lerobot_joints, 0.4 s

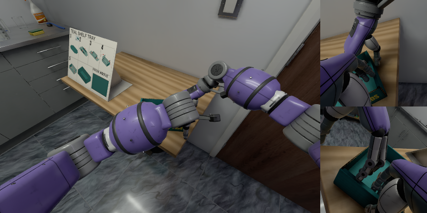R joints 93 34 -66 69 101 -73 -66, 565 -116 39, 0 0 -100, -3 100 0, 17, tips 14 32 124, 21 65 125, 4 63 124, -13 64 121. L joints 76 9 -64 109 19 -98 70, 468 -96 69, -4 -14 -99, -100 7 3, 83, tips 15 2 124, 22 -97 125, 4 -95 125, -12 -96 122. Torso joints 395. Base. Head 0 46. Camera 177 0 476, 70 0 -72, 0 -100 0
{"right_j1.pos": 92.8, "right_j2.pos": 33.8, "right_j3.pos": -66.4, "right_j4.pos": 69.0, "right_j5.pos": 100.5, "right_j6.pos": -73.1, "right_j7.pos": -66.3, "right_grip.pos": 18, "right_thumb_x.pos": 14.3, "right_thumb_y.pos": 31.6, "right_thumb_z.pos": 123.8, "right_index_x.pos": 21.0, "right_index_y.pos": 64.5, "right_index_z.pos": 125.1, "right_middle_x.pos": 3.7, "right_middle_y.pos": 62.9, "right_middle_z.pos": 124.0, "right_ring_x.pos": -13.3, "right_ring_y.pos": 63.9, "right_ring_z.pos": 121.5, "left_j1.pos": 75.9, "left_j2.pos": 8.6, "left_j3.pos": -64.0, "left_j4.pos": 109.0, "left_j5.pos": 18.5, "left_j6.pos": -97.8, "left_j7.pos": 70.3, "left_grip.pos": 86, "left_thumb_x.pos": 14.6, "left_thumb_y.pos": 1.8, "left_thumb_z.pos": 124.2, "left_index_x.pos": 22.0, "left_index_y.pos": -97.0, "left_index_z.pos": 124.7, "left_middle_x.pos": 4.2, "left_middle_y.pos": -94.9, "left_middle_z.pos": 125.5, "left_ring_x.pos": -12.2, "left_ring_y.pos": -95.9, "left_ring_z.pos": 121.6, "t1.pos": 395.3, "forward.pos": 0.0, "left.pos": 0.0, "turn_left.pos": 0.0, "pan.pos": 0.0, "tilt.pos": 46.0}

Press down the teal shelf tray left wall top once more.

{"right_j1.pos": 96.6, "right_j2.pos": 36.5, "right_j3.pos": -64.6, "right_j4.pos": 73.5, "right_j5.pos": 102.3, "right_j6.pos": -76.1, "right_j7.pos": -60.9, "right_grip.pos": 33, "right_thumb_x.pos": 14.5, "right_thumb_y.pos": 23.8, "right_thumb_z.pos": 123.8, "right_index_x.pos": 21.0, "right_index_y.pos": 70.7, "right_index_z.pos": 125.1, "right_middle_x.pos": 3.7, "right_middle_y.pos": 71.3, "right_middle_z.pos": 124.8, "right_ring_x.pos": -12.8, "right_ring_y.pos": 71.1, "right_ring_z.pos": 121.5, "left_j1.pos": 80.8, "left_j2.pos": 14.7, "left_j3.pos": -63.5, "left_j4.pos": 115.3, "left_j5.pos": 25.7, "left_j6.pos": -99.3, "left_j7.pos": 70.7, "left_grip.pos": 87, "left_thumb_x.pos": 14.6, "left_thumb_y.pos": 2.7, "left_thumb_z.pos": 124.2, "left_index_x.pos": 20.6, "left_index_y.pos": -96.1, "left_index_z.pos": 125.4, "left_middle_x.pos": 4.3, "left_middle_y.pos": -95.8, "left_middle_z.pos": 125.5, "left_ring_x.pos": -12.2, "left_ring_y.pos": -96.1, "left_ring_z.pos": 121.5, "t1.pos": 395.4, "forward.pos": 0.1, "left.pos": -0.1, "turn_left.pos": 0.0, "pan.pos": 0.0, "tilt.pos": 46.0}
